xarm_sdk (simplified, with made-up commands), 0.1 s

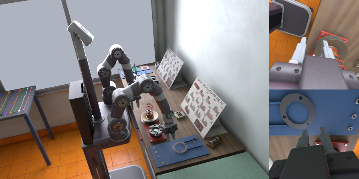R 395 -186 80, 5 -4 -100, -99 -16 -5, 31. L 233 189 130, 1 -1 -100, 99 17 1, 39. Base. Camera 43 -1240 1188, 12 84 -53, 97 -21 -11
right.set_servo_cartesian([394.6, -185.9, 80.2, -177.3, -2.7, -80.8])
right.set_gripper_position(277)
left.set_servo_cartesian([233.3, 189.1, 130.3, 179.7, 0.4, 99.6])
left.set_gripper_position(355)
base.move(0.0, 0.0, 0.0)

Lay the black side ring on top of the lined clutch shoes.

right.set_servo_cartesian([401.6, -219.7, 72.3, -177.4, -3.2, -80.3])
left.set_servo_cartesian([233.5, 188.9, 130.2, 179.7, 0.3, 99.6])
base.move(0.0, -0.2, 0.0)
